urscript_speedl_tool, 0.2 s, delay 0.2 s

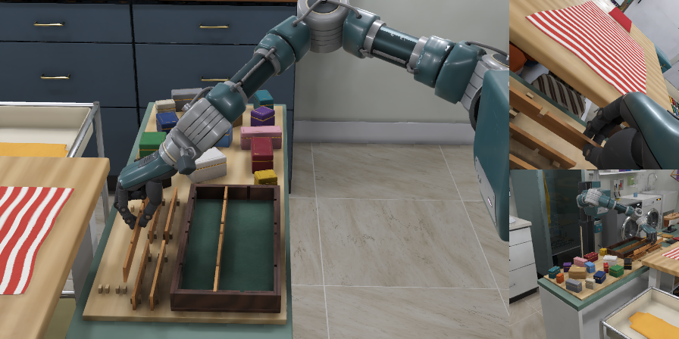R -205 757 1211, -9 100 0, -100 -9 2, 0, tips 15 40 124, 23 55 125, 6 55 124, -9 40 63, -20 38 55. Base. Camera 1647, 0 47 88, 100 -1 0

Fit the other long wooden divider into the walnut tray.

speedl(in_tool([0.001, -0.280, -0.022, 0.00, 0.00, 0.00]), a=5)
rq_move(254)
set_thumb([0.000, 0.000, 0.000])
set_index([0.000, 0.000, 0.000])
set_middle([0.000, 0.000, 0.000])
set_ring([0.000, 0.000, 0.000])
set_little([0.000, 0.000, 0.000])
set_base([0.000, 0.000, 0.00])
